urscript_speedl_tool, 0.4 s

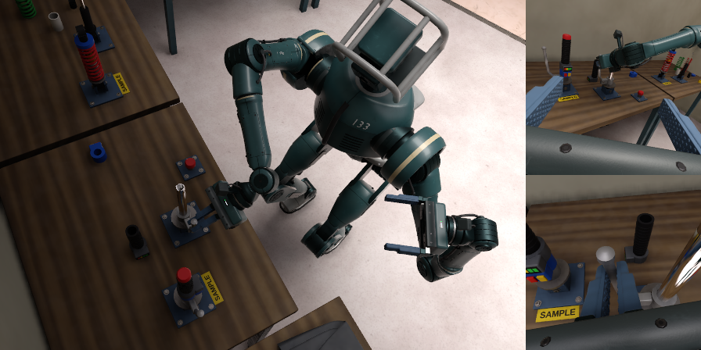R -62 1053 407, -78 52 -36, -50 -16 85, 10. L 387 924 380, -99 7 13, 13 0 99, 110. Base. Camera 1227, 9 88 46, 99 -10 0

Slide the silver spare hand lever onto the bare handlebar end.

speedl(in_tool([-0.006, -0.002, 0.005, 0.01, -0.02, 0.01]), a=5) # right
rq_move(195) # right
speedl(in_tool([0.000, 0.000, 0.000, 0.00, 0.00, 0.00]), a=5) # left
rq_move(0) # left
set_base([0.000, 0.000, 0.000])
